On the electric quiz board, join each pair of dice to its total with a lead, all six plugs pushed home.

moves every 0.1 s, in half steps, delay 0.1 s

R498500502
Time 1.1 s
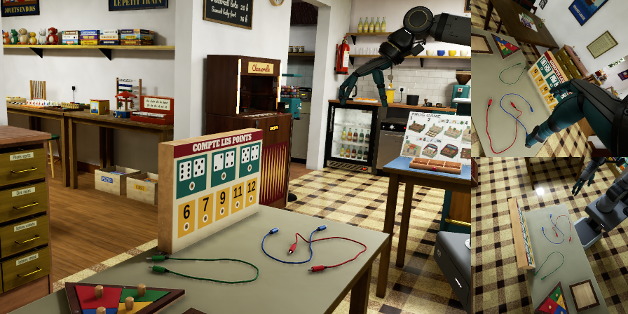C511 R577511510500600500402500520081t513490603i518589604m503590605e669486472

B504502500
B514507500
B529514500
B542521500
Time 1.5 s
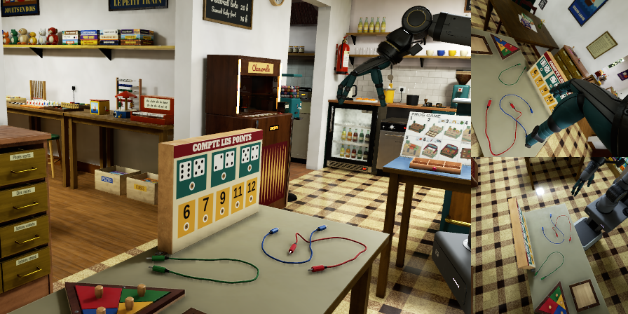C511 R573510509500600500402500520081t513490603i518589604m503590605e664485471

B551525500
B555527500
B553526500
B547523500
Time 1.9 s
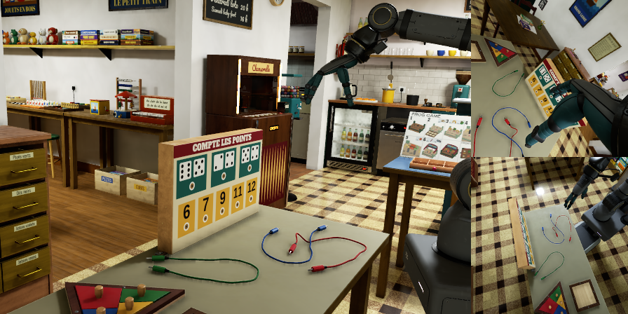C511 R549511503500600500402500520081t513490603i518589604m503590605e642485465

B536517500
B522510500
hold
hold
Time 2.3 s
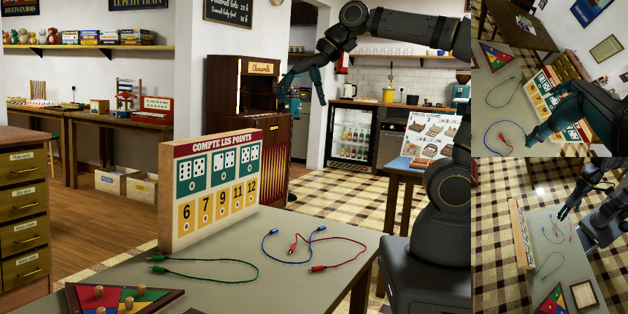C511 R537511500500600500402500520081t513490603i518589604m503590605e630486462

R504498501
hold
hold
hold
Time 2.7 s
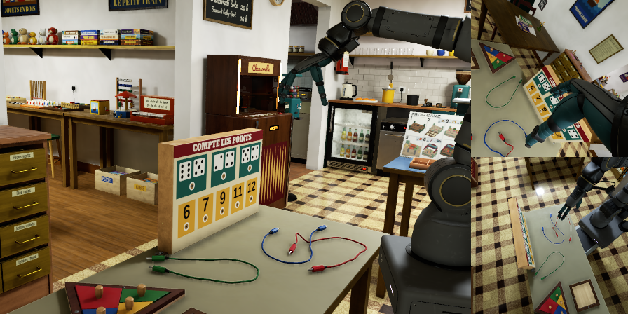C511 R539511500500600500402500520081t513490603i518589604m503590605e631486462

Ri498500500m500490501
Ri497500500m500463490
R498500502i496500500m501450470
Rm502461461
Ri498500500m502481469
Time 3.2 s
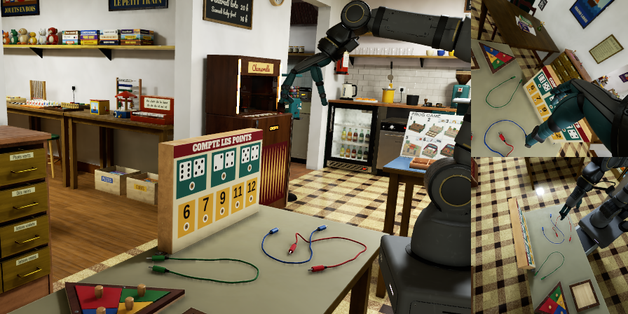C511 R539511500500600500402500520066t513490603i515589604m504547589e631486462

Rm501495485
Rm500498494
Rm500499496
Rt500505501i499496501m500500497
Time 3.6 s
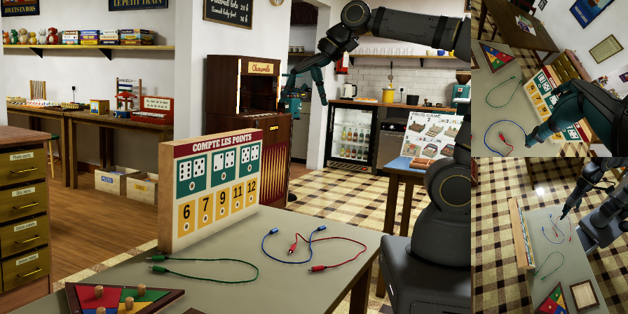C511 R539511500500600500402500520061t513489603i513589604m505537564e631485462

R498502502t500510501i499490501
Rt500512501i500489501
Rt500513500i500488500
R498502502t500512500i500488500
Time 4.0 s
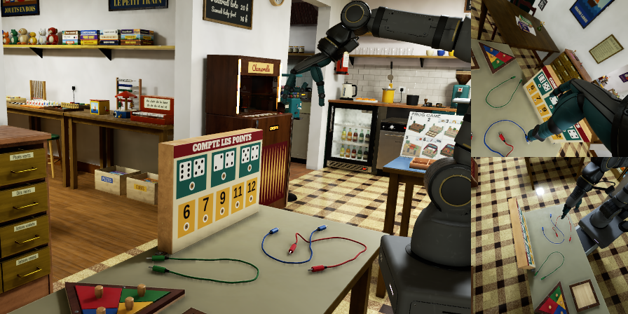C511 R538511500500600500402500520045t513500605i513578605m505537563e631485462

Rt500512500i500487500
Rt500514500i500487500
Rt500505500i500495500
Rt500506499i500494499m500500499
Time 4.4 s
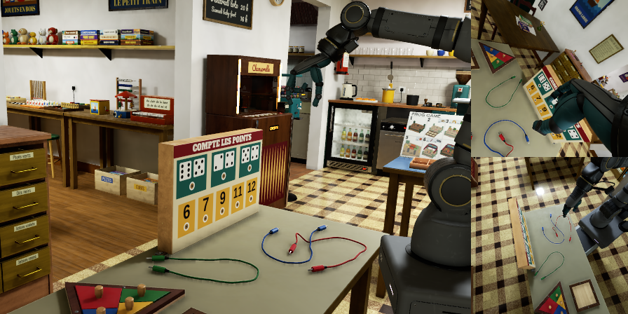C511 R538511500500600500402500520022t513515605i513563605m505537563e631485462

Rt500498500i500499500
Rt500503500i500496500
R498500502t500503500
Rt500502500i500499500m500500501
Rt500512498i501489498m500500499
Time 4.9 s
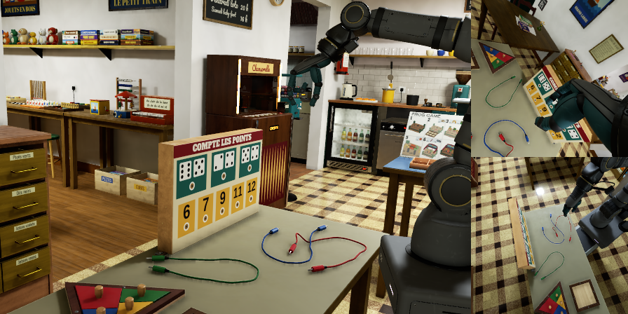C511 R538511501500600500402500520017t513518604i513560605m505537562e631485462

Rt500501500i500499500m500500501
Rt500505499i500495499m500499500
R498500502t500497501i500504501m500500501
Ri500503501
hold
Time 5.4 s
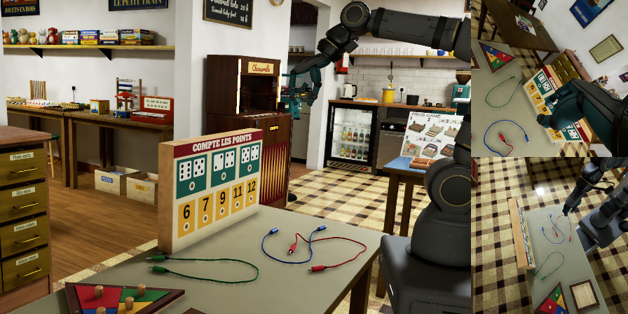C511 R538511501500600500402500520012t513522604i513556605m505536562e631485462

R492502501
R478508499497498505500
R453520497493498511500
R424536495487498520500e467492509
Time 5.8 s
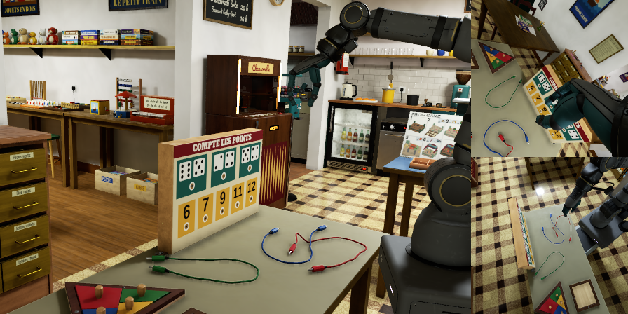C511 R537512500499600499402499519015t513520605i513558606m505537563e630485463

R396554497482500527500e451490511
R373570502479506533500e436490515
R361588516475518540500e424492521
R358610537474532542500
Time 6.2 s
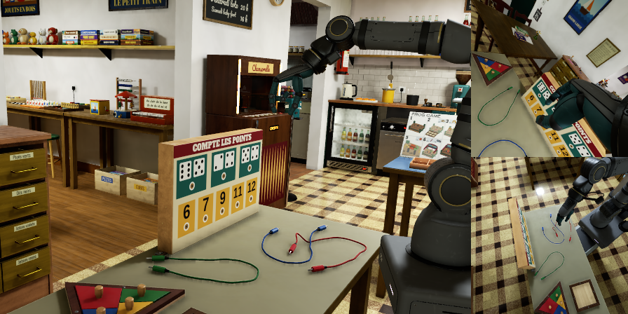C511 R522519499486599491403488520015t513520605i513558606m505537563e621484465

R370636563473552540500
R397666596476572532500
R441702624482592519500
R499734646492606499500
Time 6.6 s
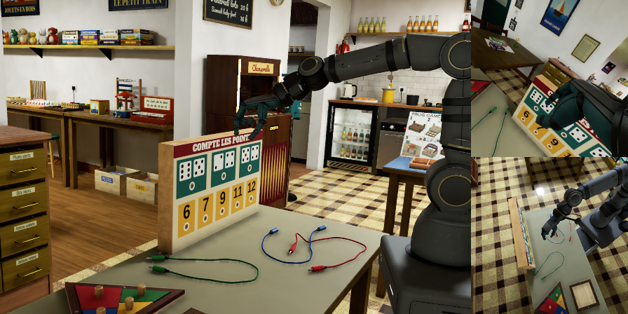C511 R502538508464592484415475545015t513520605i513558606m505537563e606484470

R566760652505612477500e391532554
R625768642523604448500e391542558
R660746616539578420500e397552559
R658698587548540398500e408554550
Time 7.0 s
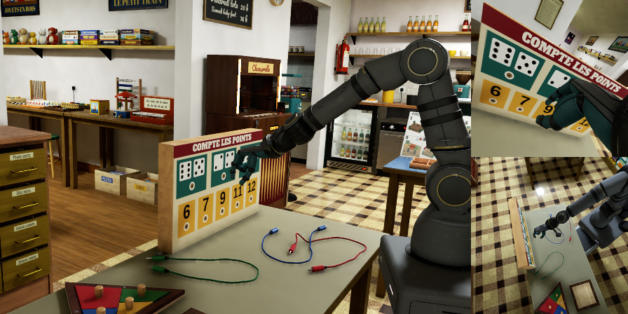C511 R509575530470595505448479583015t513520605i513558606m505537563e590489478

R623638557547504392500e423552539
R580584539542478399500e439544527
R542546528534466412500e452536519
R519526521526462428500e464528513
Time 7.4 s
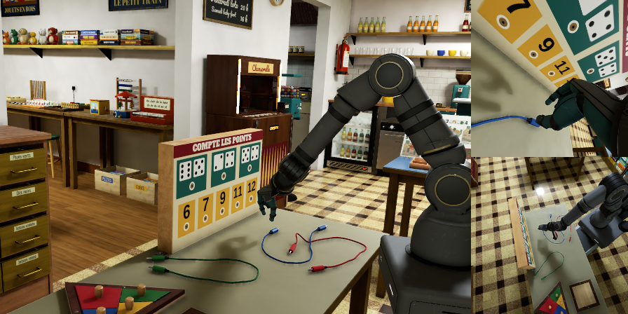C511 R528597541520593529443487581015t513520605i513558606m505537563e580496483

R507512517520466443500e473522510
R502506512514474458500
R501504508510482472500
hold
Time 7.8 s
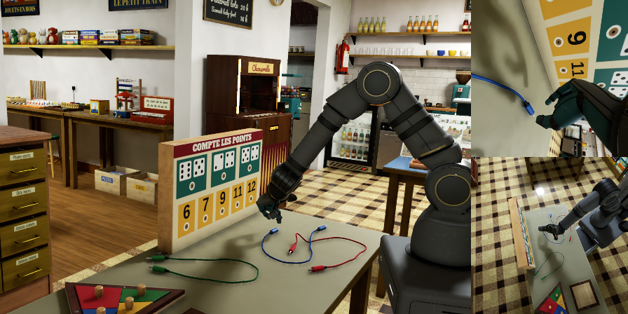C511 R531599544541580544428498570015t513520605i513558606m505537563e576499484

hold
hold
R500500502500500500500
hold
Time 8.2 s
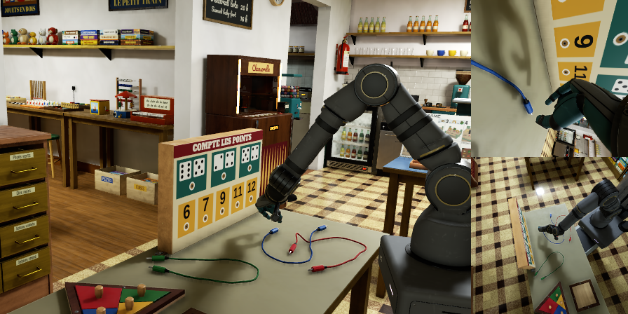C511 R531599544543578547426500567015t513520605i513558606m505537563e576500484

hold
R500504502500498500500
R500510502500496500500
R502524502500492500500
R504538501498490500500
R504544501498486500500
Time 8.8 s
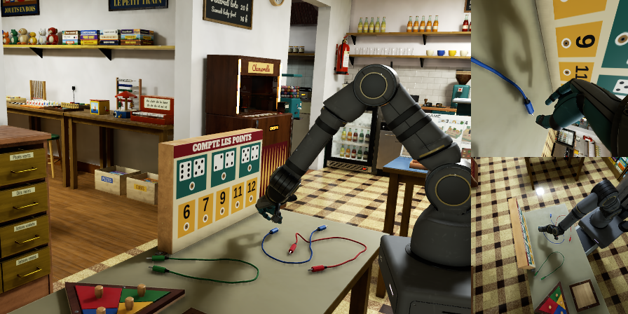C511 R531601544542577548425500566015t513520605i513558606m505537563e575501485

R504544501498486500500
R502534502500488500500
R502522502
R500512502
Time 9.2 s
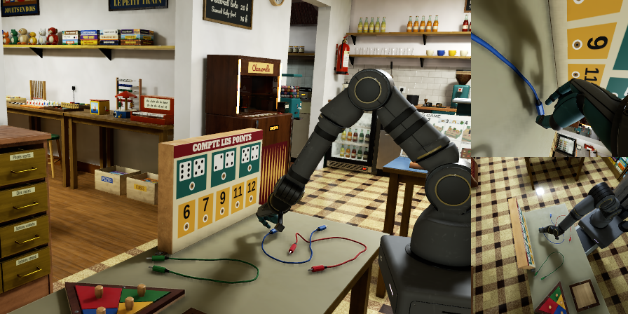C511 R531607545538578550421500561015t513520605i513558606m505537563e573503486

hold
R500502500
hold
Ri499500500
hold
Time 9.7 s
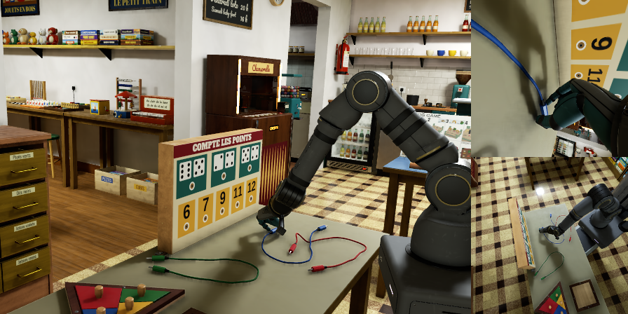C511 R531608545538578550420500560014t512520605i512558606m505537563e572503486

hold
R500498502498498502500
Rt500503500i500496500
Rt500505500i500494500
Rt500505500i500494500
Rt500505500i501493500
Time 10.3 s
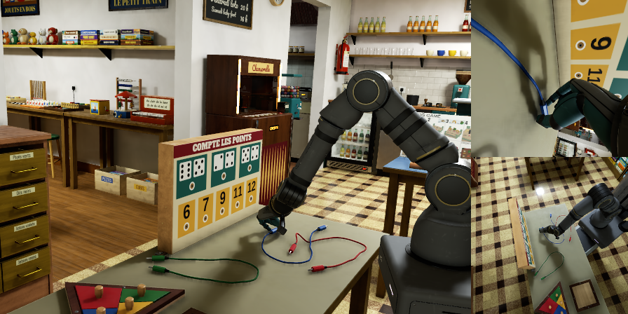C511 R531608545537578550419500559010t512523605i512555606m505537563e573503487

Rt500505500i501493500
Ri501493500
Ri500497500
Rt501505498i501493497m500500499
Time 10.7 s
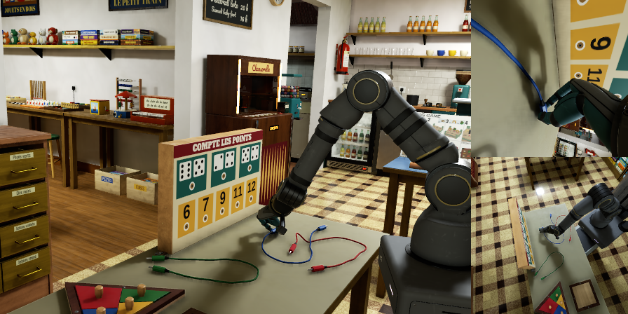C511 R531608545537578550419500559004t512527605i513549607m505537563e573503487

Rt501510496i502489495m500500497
Rt502514495i503485494
Ri502487495m500500497
Rm500500497
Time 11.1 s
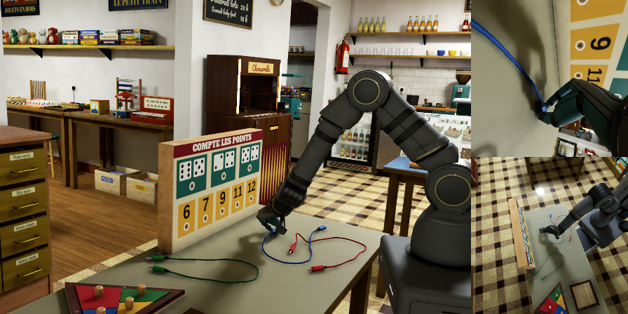C511 R531608545537578550419500559002t513527604i514548605m505537560e573503487

hold
Rm500500497
R500500500
hold
Rm500500498
hold
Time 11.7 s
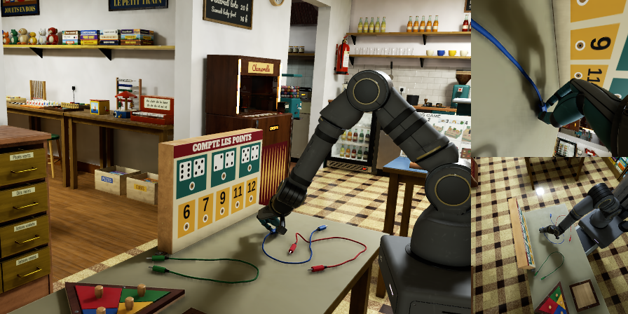C511 R531608545537578550419500559002t513527604i513547605m505537554e573503487

hold
Rm500500498
hold
R500500500
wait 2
R500496500
R500492500
R500480500500490500500
R500470500500478500500
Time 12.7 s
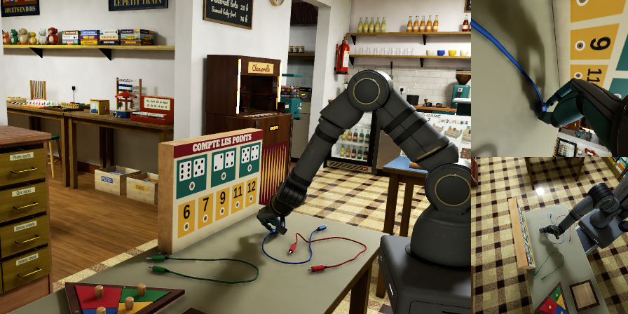C511 R531607545536578550419500559002t513527604i513547605m506537553e574502486

R500460498498464500500
R498456498498454500500
R492456499498448500500
R484460500500446500500
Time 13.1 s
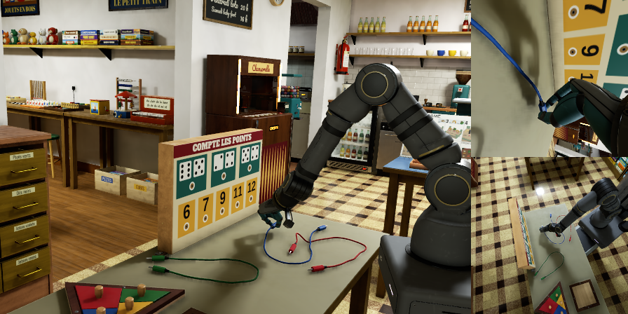C511 R531602545527579555410500544002t513527604i513547605m506537553e580497486

R476466501500446500500
R470472502500446500500
R464478503498444500500
R460484504498444500500
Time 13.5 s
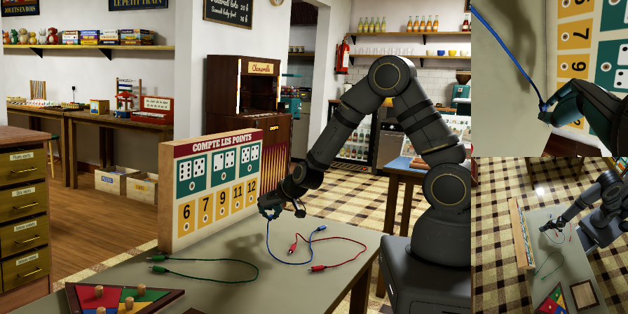C511 R527597545511579561402500518002t513527604i513547605m506537553e587494489

R458490502498444498500
R458496502498444498500
R457498498498444500500
R457498496498444500500
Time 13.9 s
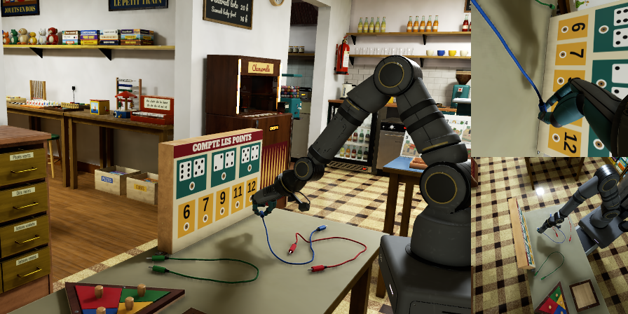C511 R520595545494580560401501489002t513527604i513547605m506537553e592496498

R458496492500444500500
R462496485500444500500
R472496476500444502500
R481494468500444502500
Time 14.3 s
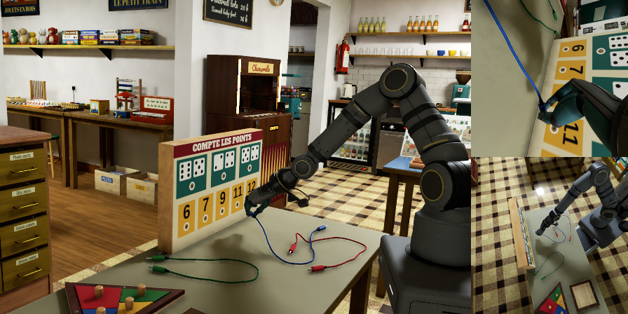C511 R513596543478580555408501461002t513527604i513547605m506537553e602504511

R485490466500444502500e603614596
R483488468500444502500e589628584
R475488481500444502500
R469490496498446502500
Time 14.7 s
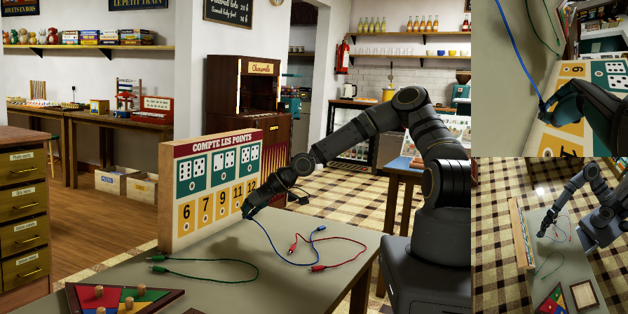C511 R510595537462580545425501434002t513527604i513547605m506537553e616521525

R467494509498450502500
R472498514498456500500
R477502511498470500500
R485502508500482500500
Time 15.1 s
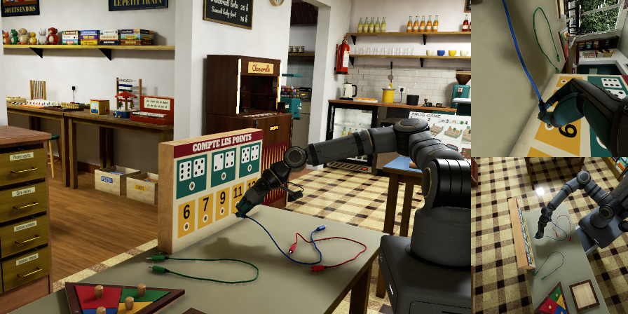C511 R505594538452580534443500418002t513527604i513547605m506537553e616538530

hold
hold
hold
hold
